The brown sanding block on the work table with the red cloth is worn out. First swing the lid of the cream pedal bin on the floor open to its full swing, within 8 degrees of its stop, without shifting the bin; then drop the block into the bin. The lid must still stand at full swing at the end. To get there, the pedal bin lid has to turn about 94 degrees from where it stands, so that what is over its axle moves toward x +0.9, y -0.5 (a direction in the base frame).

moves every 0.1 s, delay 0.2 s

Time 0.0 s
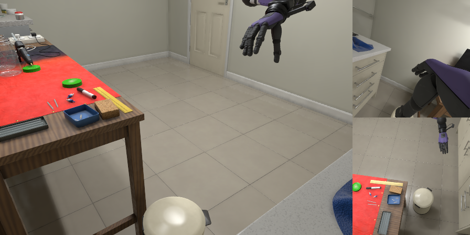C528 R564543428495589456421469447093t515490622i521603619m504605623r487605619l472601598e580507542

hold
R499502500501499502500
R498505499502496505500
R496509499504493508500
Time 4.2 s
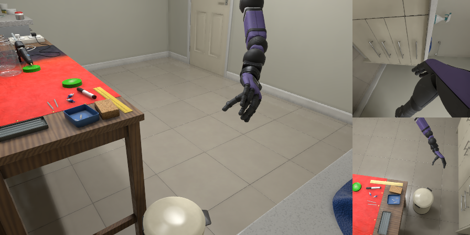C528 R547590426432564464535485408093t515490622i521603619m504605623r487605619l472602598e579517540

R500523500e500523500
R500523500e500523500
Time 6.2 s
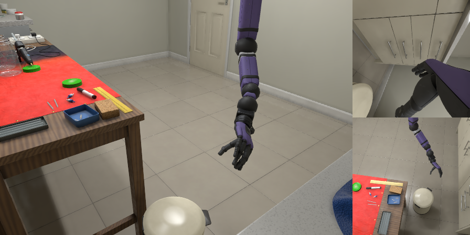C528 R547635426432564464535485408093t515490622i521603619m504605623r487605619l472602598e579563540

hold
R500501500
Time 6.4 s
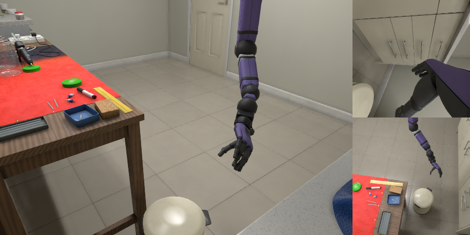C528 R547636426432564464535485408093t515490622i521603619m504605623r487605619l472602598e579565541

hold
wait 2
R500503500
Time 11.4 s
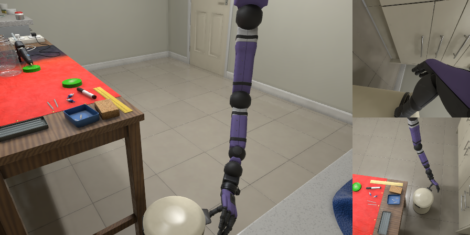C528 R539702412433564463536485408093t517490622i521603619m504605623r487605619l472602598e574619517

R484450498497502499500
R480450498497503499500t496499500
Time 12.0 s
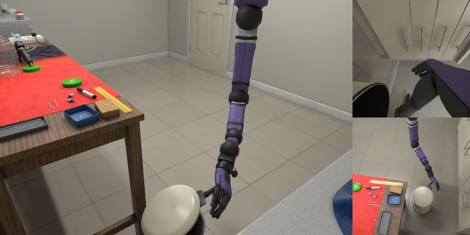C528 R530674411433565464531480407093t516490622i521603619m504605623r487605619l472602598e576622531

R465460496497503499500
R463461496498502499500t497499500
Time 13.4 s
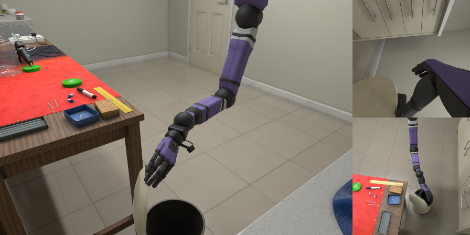C528 R480637405433565465518469407093t514490622i521603619m504605623r487605619l472602598e555615515

R484498499t501500501
R486498499
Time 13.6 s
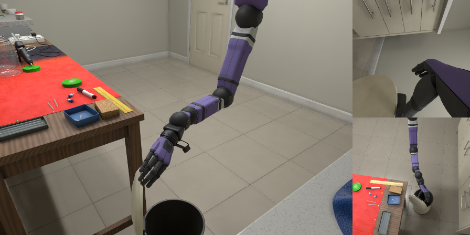C528 R476637404432565465517468407093t514490621i521603619m504605623r487605619l472602598e553614514

R492499499t501500500
R497500499
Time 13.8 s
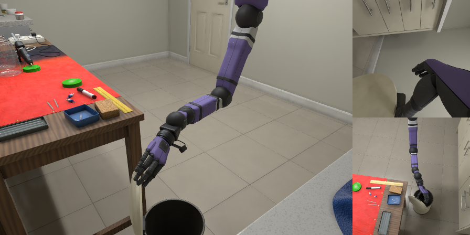C528 R472636404432565465517468407093t515490622i521603619m504605623r487605619l472602598e550613512

hold
hold
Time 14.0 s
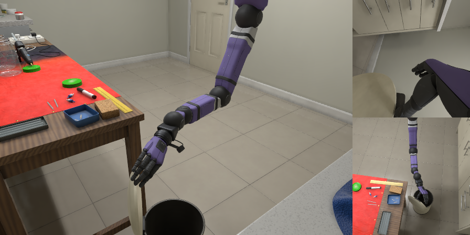C528 R471636404432565465517468407093t515490622i521603619m504605623r487605619l472602598e549612512

hold
R500498500
R500494500e500494500
R500487500e500486500
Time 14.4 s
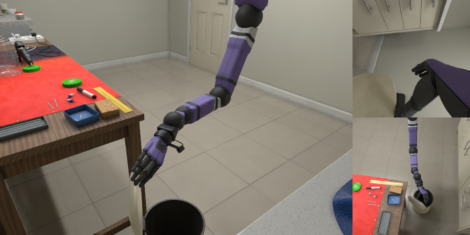C528 R471636404432565465517468407093t515490622i521603619m504605623r487605619l472602598e549612512

R500480500e500479500
R500475500e500477500
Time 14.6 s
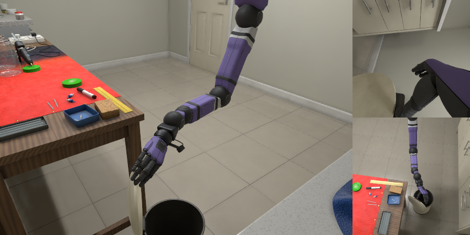C528 R471635404432565465517468407093t515490622i521603619m504605623r487605619l472602598e549611512

R500472500e500477500
R500473500e500477500
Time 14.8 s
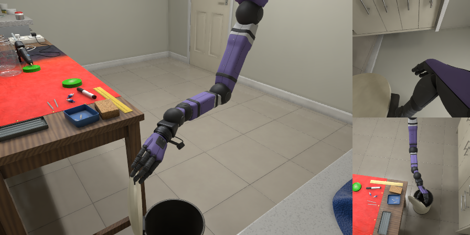C528 R471631404432565465517468407093t515490622i521603619m504605623r487605619l472602598e549607512

R500476500e500477500
R500478500e500477500
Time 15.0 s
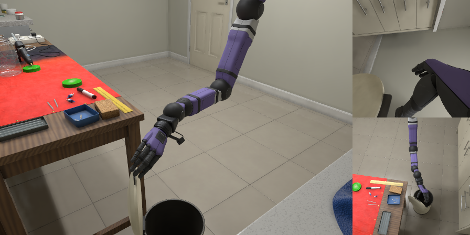C528 R471626404432565465517468407093t515490622i521603619m504605623r487605619l472602598e549602512

R500478500e500477500
R500478500e500477500
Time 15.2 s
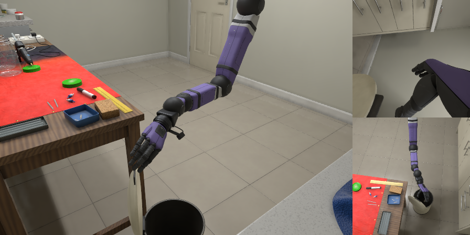C528 R471620404432565465517468407093t515490622i521603619m504605623r487605619l472602598e549598512

R500477500e500477500
R500478500e500477500
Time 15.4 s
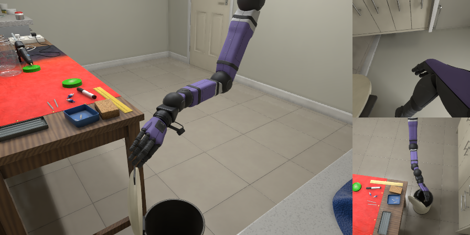C528 R471616404432565465517468407093t515490622i521603619m504605623r487605619l472602598e549593512

R500478500e500477500
R500478500e500477500
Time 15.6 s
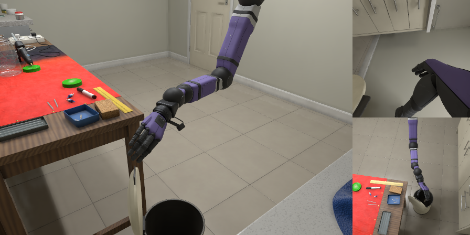C528 R471611404432565465517468407093t515490622i521603619m504605623r487605619l472602598e549589512

R500477500e500477500
R500479500e500477500
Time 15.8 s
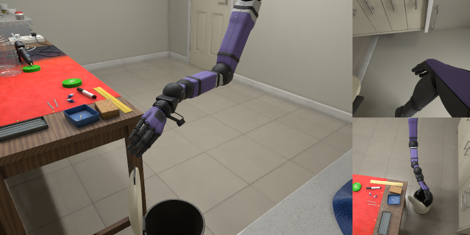C528 R471607404432565465517468407093t515490622i521603619m504605623r487605619l472602598e549584512

R500484500e500478500
R500491500e500486500
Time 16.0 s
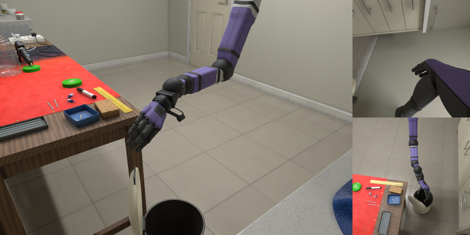C528 R471602404432565465517468407093t515490622i521603619m504605623r487605619l472602598e549579512

hold
hold
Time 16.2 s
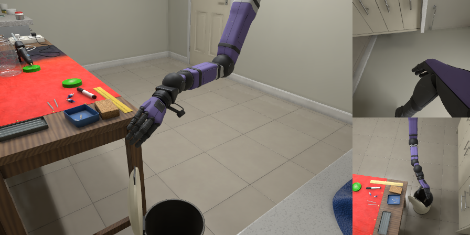C528 R471599404432565465517468407093t515490622i521603619m504605623r487605619l472602598e549575512

hold
hold
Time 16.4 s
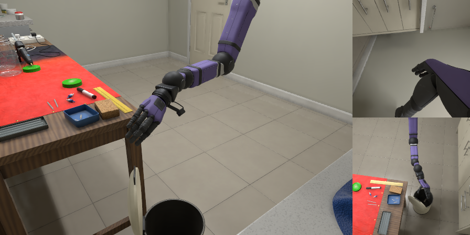C528 R471598404432565465517468407093t515490622i521603619m504605623r487605619l472602598e549573512

R498497504498501496500
R496494507495501492500t500501500m500499500r500499500
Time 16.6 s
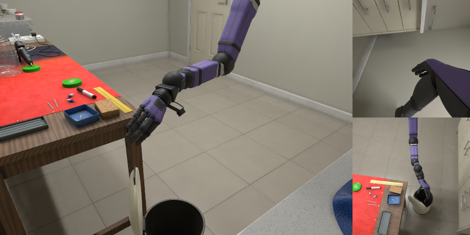C528 R471598404432565465517468407093t515490622i521603619m504605623r487605619l472602598e549574512

R492491511493501489500
R491489512492501487500t500502500l500499500
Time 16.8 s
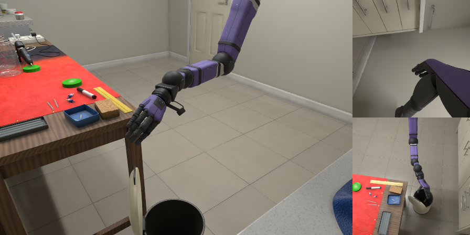C528 R471597404434566465515466407093t515490622i521603619m504605623r487605619l472602598e549574512

R490488514490502485500t500501500i500499500
R490488515490502484500t500502500r500499500l500499501
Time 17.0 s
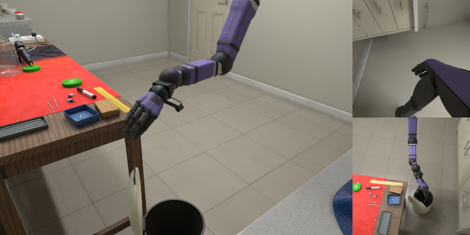C528 R469596407439569462512460409093t515491622i521603619m504604623r487604620l472601598e547574513

R490488516490501483500t499500500m500499500
R490487516490501483500t500501500i500501500m500499500r500499500
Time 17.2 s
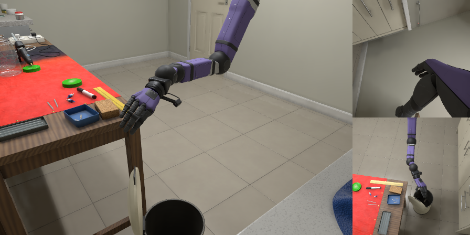C528 R468594409446573458506453412093t515492622i521603619m504604623r487604619l472601599e545573515

R490488516489502483500i500499501m500498500
R490488515489502484500i500498501r500499500
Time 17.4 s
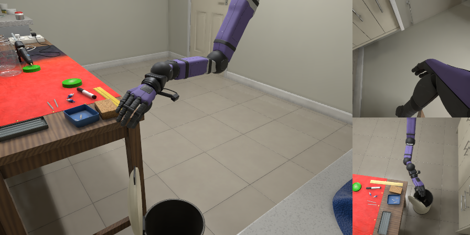C528 R466591412454576453499447415093t515492622i521602619m504604623r488603620l472600599e543573516

R489488515490502484500l500499500
R488488516490501484500t500501500m500499500r500499500l500499501
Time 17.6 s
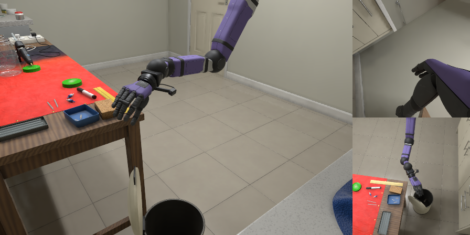C528 R465589415463577448491441420093t515493622i521602619m504603623r488603620l472600599e541573518

R489489518490501483500i500499500m500499500
R488490520491502483500t500502500r500499500
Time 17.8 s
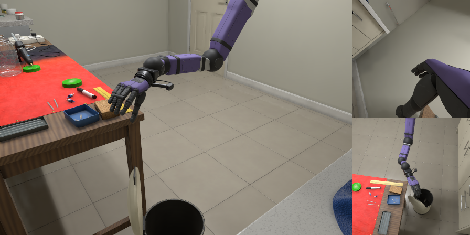C528 R463586418470577443483437424093t515493622i521601620m504602623r488602620l472600599e539572520

R486490521492502482500t500501500i500499500m500499500
R485490522492502482500t500501500m500498500r500499500l500499501
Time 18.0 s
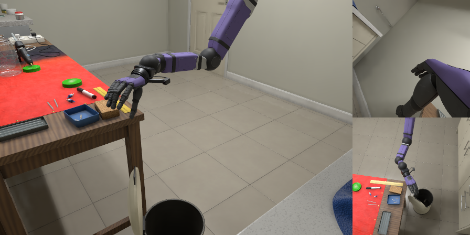C528 R461584421479576438475435429092t515494622i521600620m504602623r488602620l472599600e536571521

R483491525492503482500r500499500
R482492528493503482500t500501500m500498500r500498500
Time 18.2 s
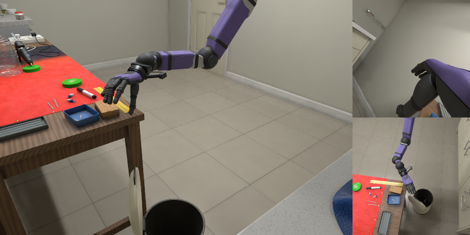C528 R458582425487574434466435433090t515495622i521600620m504601623r488601620l472599600e534570523

R480493531495503482500t500502500i500498501m500499500
R478494534497502482500m500498500r500498500l500499501
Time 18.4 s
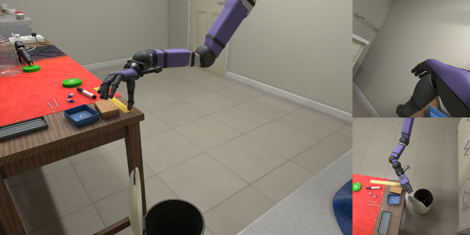C528 R455580430495572431456436437089t515495622i521599620m504600623r488600620l472598600e531569525

R475495538498502481500i500498501
R472496542500502481500t499502500m500497500r500498500l500498501
